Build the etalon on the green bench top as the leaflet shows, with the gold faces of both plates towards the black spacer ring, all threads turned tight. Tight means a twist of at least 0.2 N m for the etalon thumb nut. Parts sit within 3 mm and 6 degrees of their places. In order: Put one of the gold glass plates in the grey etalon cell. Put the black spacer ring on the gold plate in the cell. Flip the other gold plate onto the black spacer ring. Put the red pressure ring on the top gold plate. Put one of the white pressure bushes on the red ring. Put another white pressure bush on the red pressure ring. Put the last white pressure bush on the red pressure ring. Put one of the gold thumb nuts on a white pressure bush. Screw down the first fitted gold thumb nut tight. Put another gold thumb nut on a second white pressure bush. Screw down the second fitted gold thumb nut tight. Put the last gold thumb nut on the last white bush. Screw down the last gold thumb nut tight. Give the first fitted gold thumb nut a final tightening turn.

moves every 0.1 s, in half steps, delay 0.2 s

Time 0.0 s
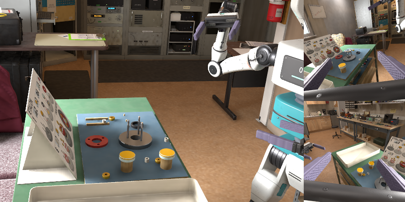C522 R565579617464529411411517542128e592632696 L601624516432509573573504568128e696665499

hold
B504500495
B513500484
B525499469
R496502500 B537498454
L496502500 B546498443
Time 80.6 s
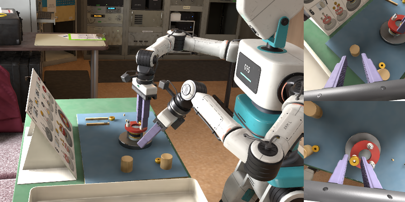C522 R503663588500600500440500580035e533594657 L504653534448582526545500589041e579618456

R500500500500394500500
R500500500500394500500
R500500500500394500500e500498500
R500500500500394500500
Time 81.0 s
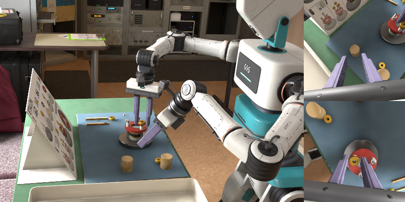C522 R502663588500600500401500510035e533595657 L504653534448582526545500589041e579618456

R500500500500392500500
R500500500500392500500
R500500500500394500500
R500500500502394500500
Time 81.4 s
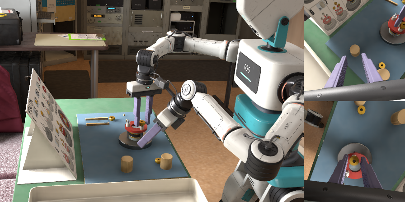C522 R502663588500600500419499442035e533595657 L504653534448582526545500589041e579618456

R500500500502394500500
R500500500500394500500
R500500500500394500500
R500500500500392500500e500496500
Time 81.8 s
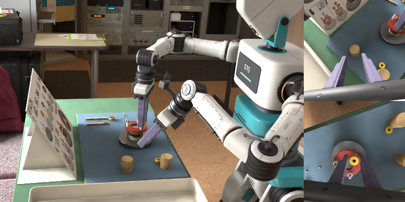C522 R502663588500600500497500400035e533596657 L504653534448582526545500589041e579618456

R500500500500392500500
R500500500500402500478
R500500502502440500500
hold
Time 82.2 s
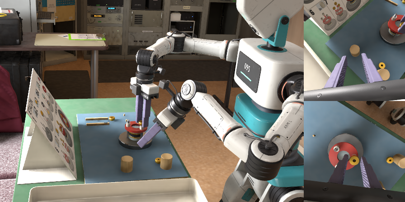C522 R503663588500600499571499430035e533596657 L505653534448582526545500589041e579618456

R500500500500498500500
hold
R498500500
hold
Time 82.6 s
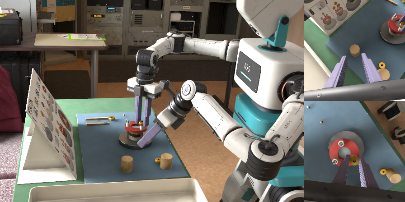C522 R503663588500600500582500443025e533596657 L505653534448582526545500589041e579618456

hold
R498500500500546500500
R498500500500590500500
R498500500500606500500
R498500500500608502500
R498500500500608502500e502490502
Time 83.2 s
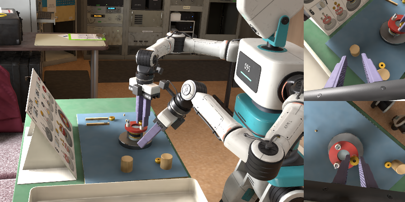C522 R503663588500600500559500419025e533596657 L505653534448582526545500589041e579618456

R498500500500608500500
R498500500500608500500
R498500500500608500500
R498500500500608500500
